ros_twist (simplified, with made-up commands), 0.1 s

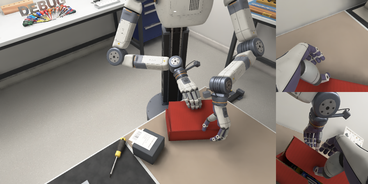R 486 -12 131, 50 20 -84, 84 10 53, 45, tips 16 16 125, 21 76 126, 4 76 125, -13 77 121, -28 79 109. L 624 17 83, 5 -45 -89, -88 -45 18, 39, tips 16 -21 125, 21 -74 126, 4 -75 125, -13 -75 122, -27 -77 109. Base. Camera 1159 -273 864, -74 -1 -68, 6 100 -7

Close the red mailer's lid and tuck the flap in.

right_twist: {linear: {x: -0.015, y: 0.001, z: -0.035}, angular: {x: 0.00, y: 0.00, z: 0.00}}
right_gripper: {position: 0.043}
right_thumb: {thumb_x: 0.000, thumb_y: 0.000, thumb_z: 0.000}
right_index: {index_x: 0.000, index_y: 0.000, index_z: 0.000}
right_middle: {middle_x: 0.000, middle_y: 0.000, middle_z: 0.000}
right_ring: {ring_x: 0.000, ring_y: 0.000, ring_z: 0.000}
right_little: {little_x: 0.000, little_y: 0.000, little_z: 0.000}
left_twist: {linear: {x: 0.000, y: 0.000, z: 0.000}, angular: {x: 0.00, y: 0.00, z: 0.00}}
left_gripper: {position: 0.044}
left_thumb: {thumb_x: 0.000, thumb_y: 0.000, thumb_z: 0.000}
left_index: {index_x: 0.000, index_y: 0.000, index_z: 0.000}
left_middle: {middle_x: 0.000, middle_y: 0.000, middle_z: 0.000}
left_ring: {ring_x: 0.000, ring_y: 0.000, ring_z: 0.000}
left_little: {little_x: 0.000, little_y: 0.000, little_z: 0.000}
cmd_vel: {linear: {x: 0.000, y: 0.000}, angular: {z: 0.00}}
